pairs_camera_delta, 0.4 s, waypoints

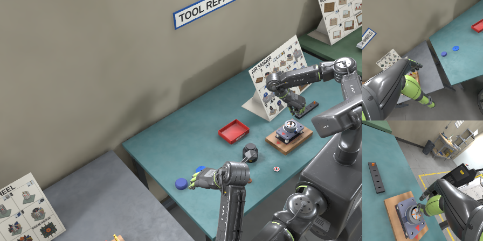R 547 -36 1773, 16 71 68, 96 5 -28, 1, tips 15 35 124, 16 59 126, 6 43 70, -10 41 61, -22 41 55. L 103 233 1218, 10 72 69, 72 43 -55, 96, tips 15 12 123, 21 -106 124, 4 -106 125, -13 -107 122, -28 -104 102. Base. Camera 2266, -10 -72 -69

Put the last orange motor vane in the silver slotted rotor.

R: position x=+92 y=-75 z=+90 rotation rx=-2.6 ry=-18.0 rz=-15.0 grip=-1 thumb thumb_x=+0 thumb_y=+0 thumb_z=+0 index index_x=+0 index_y=+0 index_z=+0 middle middle_x=+0 middle_y=+1 middle_z=+4 ring ring_x=+0 ring_y=+0 ring_z=+4 little little_x=+1 little_y=+0 little_z=+4 | L: position x=+1 y=-1 z=+0 rotation rx=+0.0 ry=-0.1 rz=+0.1 thumb thumb_x=+0 thumb_y=+0 thumb_z=+0 | base forward=+0 left=+0 turn_left=+0.0
